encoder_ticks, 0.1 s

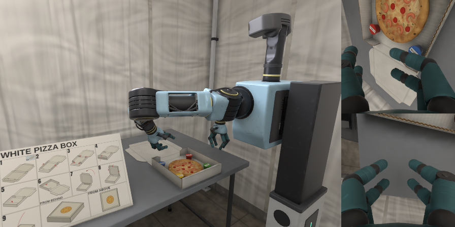R joints 48 33 -67 119 58 -103 62, 359 -83 105, 0 1 -100, 97 23 1, 32, tips 19 -24 131, 19 24 131, -19 24 131, -19 -23 131. L joints 108 76 -129 109 122 -46 -65, 441 244 142, 14 -57 -81, -18 79 -59, 49, tips 18 -5 124, 19 -70 129, -19 -71 129, -19 -4 121. Torso joints 736. Base. Camera -379 758 548, 80 -55 -23, -56 -83 1
2593,2424,1286,3402,2709,877,2751,32,19,-24,131,19,24,131,-19,24,131,-19,-23,131,3276,2917,578,3285,3437,1520,1306,49,18,-5,124,19,-70,129,-19,-71,129,-19,-4,121,736,0,0,2048

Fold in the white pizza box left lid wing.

2594,2422,1286,3399,2710,877,2750,32,19,-24,131,19,24,131,-19,24,131,-19,-24,131,3274,2916,579,3283,3440,1519,1303,49,18,-5,124,19,-70,130,-19,-70,129,-19,-5,121,736,25,30,2030
